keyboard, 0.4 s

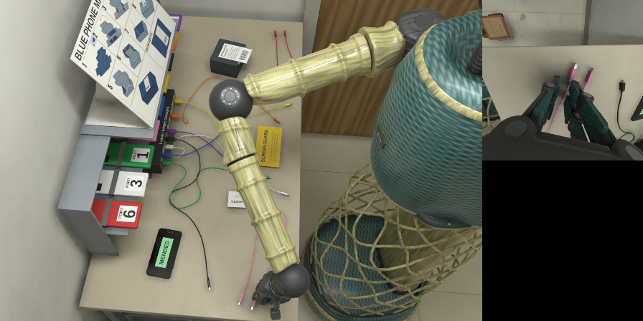R 62 1366 385, -28 95 12, -88 -31 37, 18. Base. Camera 1396, 0 85 52, 100 0 0

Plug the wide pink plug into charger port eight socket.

> a4 f1 w1 j1
